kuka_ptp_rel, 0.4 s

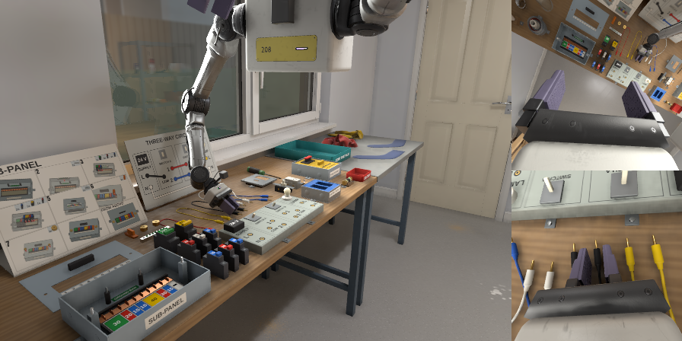R joints -13 43 -52 84 111 -39 56, 120 -192 822, -10 82 -57, 99 12 0, 22. L joints 104 35 -84 112 -76 71 4, 468 40 1447, 12 -43 -89, -96 -27 0, 94. Torso joints 769. Base. Camera 1057 553 1336, -79 -54 -29, -56 83 0

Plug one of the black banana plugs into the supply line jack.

R: PTP_REL {A1 -0.07, A2 0.02, A3 0.10, A4 -0.03, A5 0.19, A6 -0.17, A7 -0.20}
R: GRIP(0.0)
